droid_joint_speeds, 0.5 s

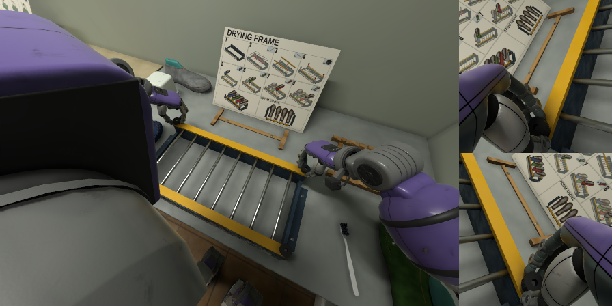R joints 67 30 -64 109 46 -66 13, 451 19 91, 0 0 -100, 59 81 0, 19, tips 14 27 124, 24 60 126, 6 61 126, -10 43 56. L joints 2 39 44 104 72 -85 -48, 326 473 90, 0 0 -100, -88 47 0, 19, tips 15 -29 124, 24 -64 125, 6 -63 125, -10 -43 56. Torso joints 467. Base. Head 40 57. Camera 123 46 541, 41 35 -84, 65 -76 0

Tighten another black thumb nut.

[-0.24, -0.40, 0.04, 0.12, -1.11, -0.96, 1.49, 0.95, 0.000, 0.000, 0.000, 0.000, 0.000, 0.000, 0.000, 0.000, 0.000, 0.000, 0.000, 0.000, 0.36, 0.55, -0.63, -0.67, 0.60, -0.46, -1.34, 0.95, 0.000, 0.000, 0.000, 0.000, 0.000, 0.000, 0.000, 0.000, 0.000, 0.000, 0.000, 0.000, -0.002, 0.000, 0.000, 0.000, 0.00, 0.00]
